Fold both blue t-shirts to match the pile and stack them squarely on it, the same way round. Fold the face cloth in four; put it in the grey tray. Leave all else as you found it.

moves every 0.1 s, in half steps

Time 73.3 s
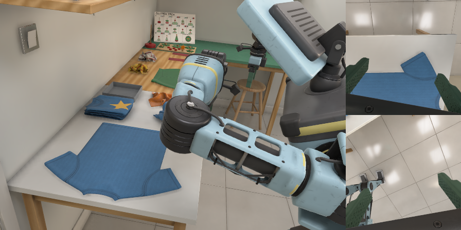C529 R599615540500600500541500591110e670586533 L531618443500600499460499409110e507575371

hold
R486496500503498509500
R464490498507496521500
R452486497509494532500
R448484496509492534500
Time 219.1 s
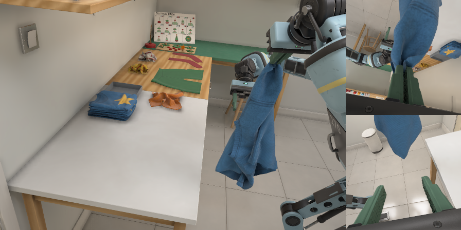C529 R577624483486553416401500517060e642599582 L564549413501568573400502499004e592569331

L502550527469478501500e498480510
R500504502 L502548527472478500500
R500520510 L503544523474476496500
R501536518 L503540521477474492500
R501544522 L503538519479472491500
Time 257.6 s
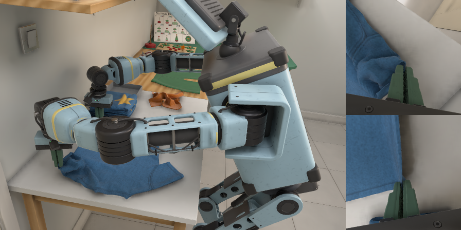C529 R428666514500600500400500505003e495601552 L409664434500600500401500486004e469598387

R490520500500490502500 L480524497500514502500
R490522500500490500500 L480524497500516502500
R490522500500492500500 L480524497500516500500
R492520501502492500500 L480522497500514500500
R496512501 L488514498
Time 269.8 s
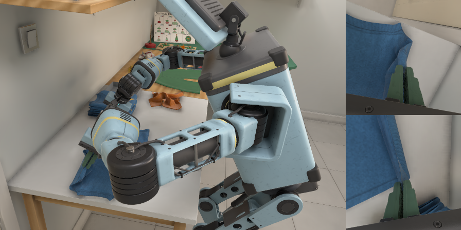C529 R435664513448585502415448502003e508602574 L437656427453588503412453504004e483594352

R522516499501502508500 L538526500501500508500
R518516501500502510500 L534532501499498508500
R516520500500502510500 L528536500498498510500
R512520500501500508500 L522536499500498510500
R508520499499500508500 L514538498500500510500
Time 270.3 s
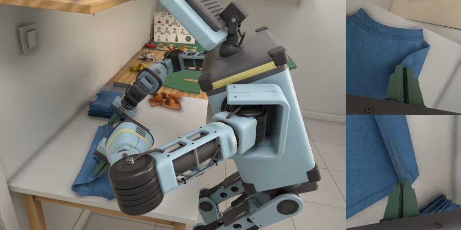C529 R440668513441581503419441503003e510606577 L444664427446584502416446504004e484600351

R504520501499500508500 L508538499500500510500
R502514500 L506524501
L502508500e497498504
hold
hold
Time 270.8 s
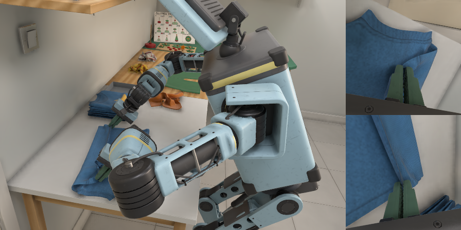C529 R440671513439579502421439503003e512609577 L445669427443582503418443503004e485603352

hold
hold
R502500500501500496505 L502500500499500496510
R504500501500500490508 L504502501499500492507
R504500501500500488500 L506504501500500490500
R504500499500500488505 L506504501500500488504
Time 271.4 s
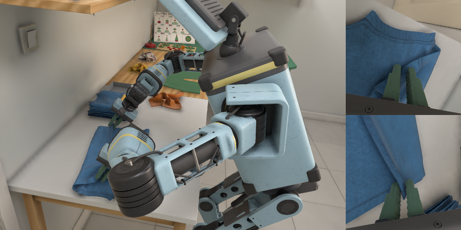C529 R441671513444583502417444503016e511608577 L446670427448585502415448504011e484602352

R504500499500500488500 L506502501500500488500
R506500499500500488504 L508502503500500488509
R508502499498500484500e491484495 L511504506500500486500
R512502500499500480504 L515504506499500482511
R514502500499500478500 L519504505499500480500
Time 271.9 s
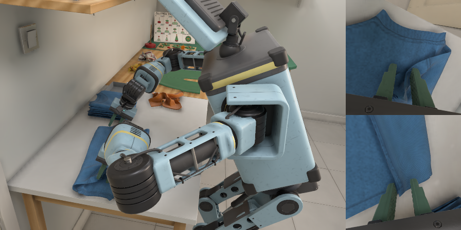C529 R443671513455589502411455503024e509605575 L449670428459591502409459504024e483601353

R514502500499500478504 L519504507499500480504
R514502498499500478500 L519504507499500480500
R514502498499500480500 L519502507499500482500
R516502498499500482500 L523502508498500484500
R520500499500500484500 L527502508500500486500
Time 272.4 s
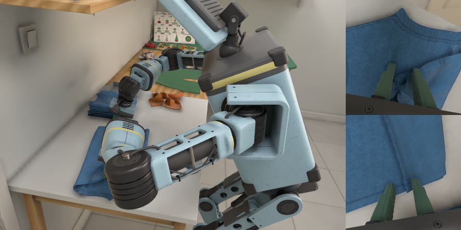C529 R448672513475597501403475504028e507603573 L455671430476597501403476504028e482600355

R522500499500500486500 L529502510500500488500
R522500499500500488500 L531500511500500488500
R522502501500500488500 L531500511500500488500e495498509
R520500499500500488503 L529500510500500488503e495496509
R520500499500500488500 L529500510500500490500e495498509
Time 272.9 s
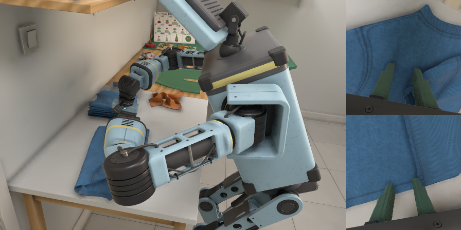C529 R453671512486599501401486504031e507603573 L463671433487599501401487504031e480600358

R520496499498500488500 L529498509500500490500
R524476500500500488500 L527476508500500490500
R526452500500500490500 L523452506500500490500
R529440498499500492500 L523440506499500492500
R528440500499500492504 L523440506499500492504
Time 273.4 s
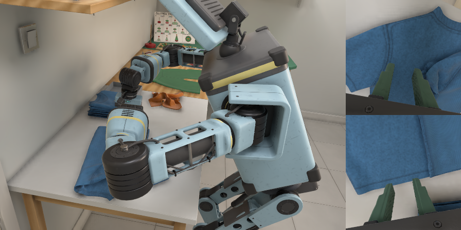C529 R460661512496600500400496504031e507599575 L470661435496600500400496504031e479597358

R527438498501500492500e502462510 L523440506499500492500
R527444498501500492500 L521444505499500492500
R516464498 L514466502
R506488501 L506488501
hold
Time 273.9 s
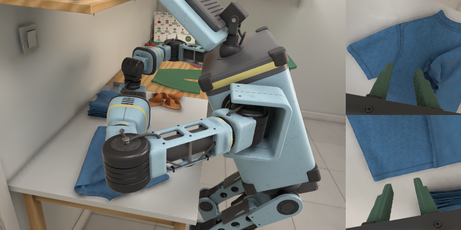C529 R465652512500600500400500504035e508593576 L474652435500600500400500504035e479593359

hold
hold
hold
B495500500
B483500500
B468500500
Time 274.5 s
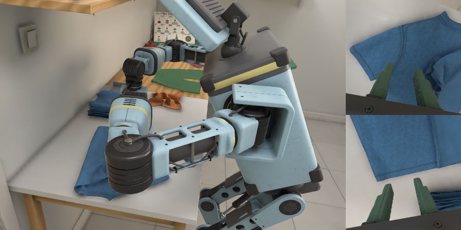C529 R468653511500600500400500504035e510593576 L477652435501600500400501504035e482593358

B457500499
B456500499
B466500499
B482500500
hold
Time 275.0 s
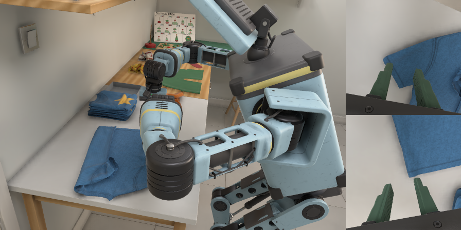C529 R486652508499600500400499504035e529593573 L496652432500600500400500504035e500593355

hold
hold
hold
hold
hold
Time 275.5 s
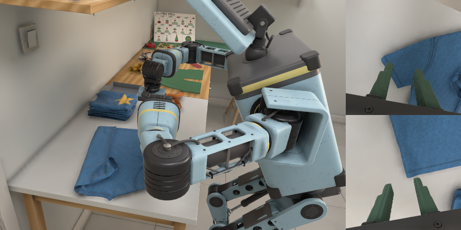C529 R485652509500600500400500504035e528593573 L494652432500600500400500504035e499593355

hold
L464504500501488496496
L425510503501474494491
L409512502503468492500
L411514502503468492496
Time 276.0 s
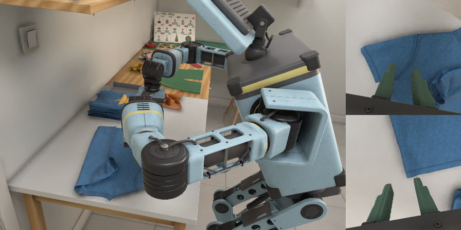C529 R485652509500600500400500504035e529593573 L482653432504600501401504489026e498594357

L411512502501470494500e486502528
L410512504501470494495
L408510504503468494500
L409512502503468494496
L411512502503470494500
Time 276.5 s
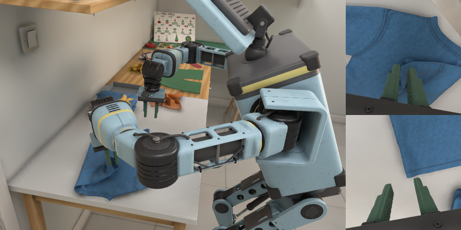C529 R485652509500600500400500504035e529593573 L455657433510599505410512459013e494596366

L417516503503472494500
L449530502501482496500e488508539
L482546501
L498554500
L502554500
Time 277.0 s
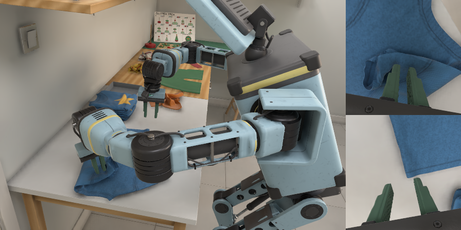C529 R485652508500600500400500504035e529593573 L446667433513599507415514449013e492600375

L500540500
L500524500
L500512500
L502512500500500500511
L504508503
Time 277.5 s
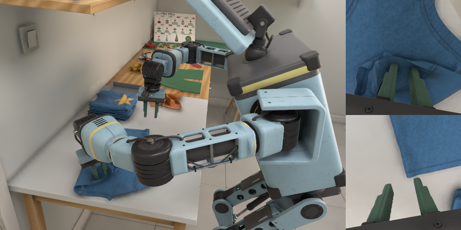C529 R485652509500600500400500504035e529593573 L446673434512599507415514449024e492604376

L507504505500500502514
L511504506
L512504504497500504512
L513504506497500506500
L511504506497500506511
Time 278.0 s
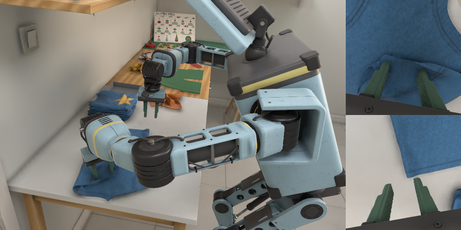C529 R485652509500600500400500504035e529593573 L449673435508600506414510449052e493604374

L511504506497500504500
L511504506498500502511
L513504506498500502500
L511504506498500502511
L513504506
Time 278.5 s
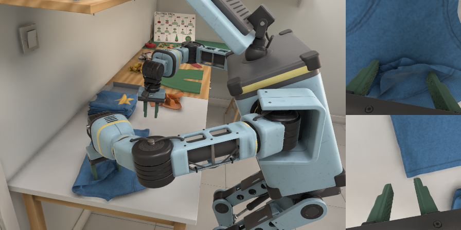C529 R485652509500600500400500504035e529593573 L451673437505600503414506449079e493603374

L513504506500500502511
L513504506
L511504506498500500511
L511502508
L511502506500500500500
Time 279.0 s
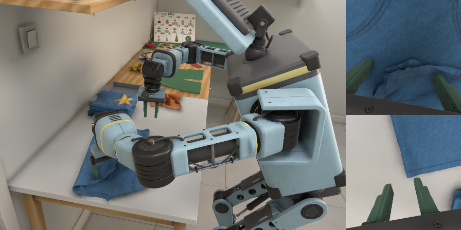C529 R485652509500600500400500504035e529593573 L454673439504600502414504449101e493603374

hold
hold
hold
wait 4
L506470503e499482496
L517440505500502498486e497466491
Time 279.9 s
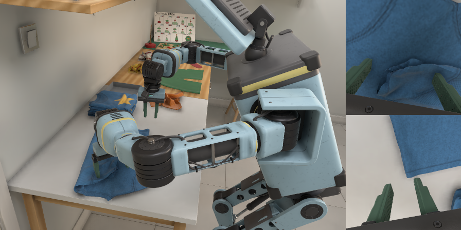C529 R485652509500600500400500504035e529593573 L456668439504600503414504449100e493602373

R495506503 L544446503500512500500e503470478
R493514507500498500497 L571476499500522502480e509486469
R491518507 L584494495500528502500
R491518507500498500500 L584494495500530502485
R491516507500498500500 L583494497500530502500
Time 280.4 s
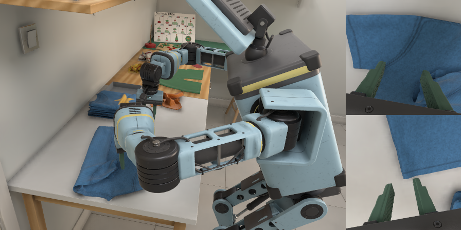C529 R483656510500600500400500503032e529594573 L475663439502600502405502469058e495598365

R491516509500498500500 L583494497498528502485
R489516508500498500500 L584494495498528502500e507494483
R489516506500498500497 L584494495500530502486e506494487
R491516507500498500497 L586494495500530500500e503494490
R493516507500498500500 L580494496498526500500
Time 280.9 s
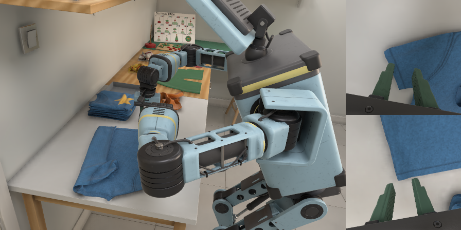C529 R481660512500600500400500501029e529597572 L498661437500600500400500496031e497597361

R495512505 L547496497500516500500
L516498500500506500500
hold
L500500500
hold
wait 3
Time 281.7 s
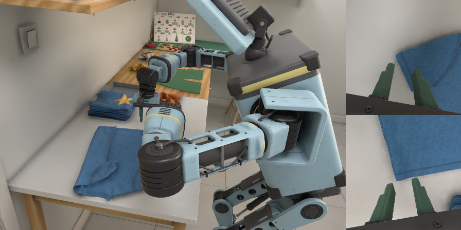C529 R480661513500600500400500501029e529597572 L502661437500600500400500501031e497597361

L498502502
hold
hold
hold
R499520496 L498518498
R499540492 L497538495
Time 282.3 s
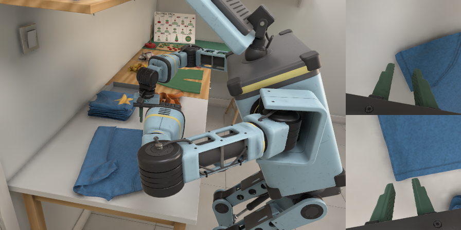C529 R480662512500600500400500501029e528598572 L502662437500600500400500501031e497598361

R500552490 L495548493
R497548491 L495544493
R499538496 L497534495
R500526498 L498522498
R500518500 L500516500
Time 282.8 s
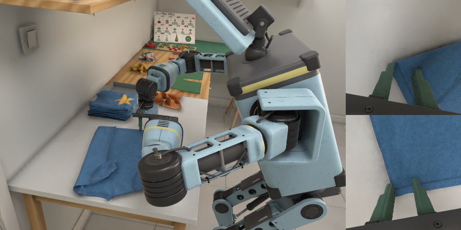C529 R480673511500600500400500501029e528604570 L501672436500600500400500501031e498603360

R500516500 L500516500
R500512500 L500510500
hold
hold
R498504500500500500497 L498504500500500500495
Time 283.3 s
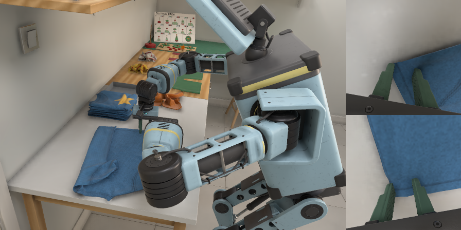C529 R480675511500600500400500501029e528605569 L501674436500600500400500501031e498604360

R496504499500500500492e496494497 L496504501500500500490
R494504499 L494504501
R494504501500500498496 L494504499500500500496
R494504501 L492504499
R496504501500500500496 L492504499500500500496
